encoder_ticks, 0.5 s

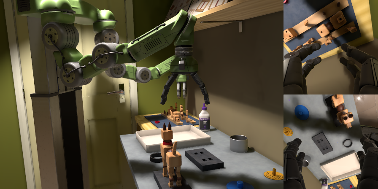R joints 4 23 79 12 118 150 -74, 598 -231 271, 0 0 -100, -99 -14 0, 126, tips 18 -74 147, 18 74 147, -18 74 147, -18 -74 147. L joints 48 14 48 52 117 151 -14, 416 567 147, 0 -1 -100, -12 99 -1, 45, tips 18 30 146, 18 -30 146, -18 -30 146, -18 30 147. Torso joints 670. Base. Camera 779 -1106 436, -36 92 -16, 93 35 -5
2091,2308,2948,2179,3395,3751,1210,126,18,-74,147,18,74,147,-18,74,147,-18,-74,147,2594,2203,2597,2637,3382,3771,1886,45,18,30,146,18,-30,146,-18,-30,146,-18,30,147,670,0,0,2048

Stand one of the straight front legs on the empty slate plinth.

2092,2309,2946,2179,3395,3751,1210,126,18,-74,147,18,74,147,-18,74,147,-18,-74,147,2687,2334,2422,2661,3430,3711,2172,45,18,31,146,18,-31,146,-18,-31,146,-18,31,146,670,0,0,2048
